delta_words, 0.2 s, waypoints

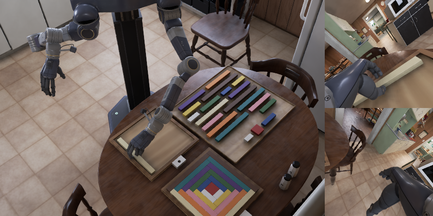R -556 1170 1152, 0 100 0, -28 0 -96, 96, tips 15 -12 123, 21 106 124, 4 106 125, -13 107 122, -28 104 102. L -198 1401 904, -25 94 -23, 70 34 63, 29, tips 15 -24 124, 24 -68 125, 6 -68 125, -10 -41 61, -22 -40 55. Base. Camera 1434, -4 76 65, 100 5 0

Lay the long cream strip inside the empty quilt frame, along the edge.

R right 0 L left 4 near 4 tipaway 0 open 1t500499500i500499500m500499500r500500501l500501502 B500500500
